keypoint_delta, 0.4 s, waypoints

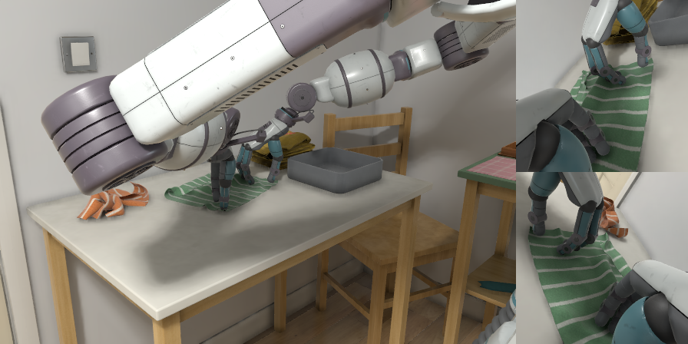R 8 419 1265, 0 100 0, -99 0 -16, 38, tips 21 29 153, 30 87 154, 6 87 154. L -87 419 1097, 0 100 1, 15 1 -99, 35, tips 21 -30 153, 30 -85 155, 6 -86 154. Camera 439, 0 30 95, 100 0 0

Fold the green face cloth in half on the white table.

R501504500484501498515501503t501513498i500492498m500495499 L499504500499500516503500486t502488497i500508498m500504499
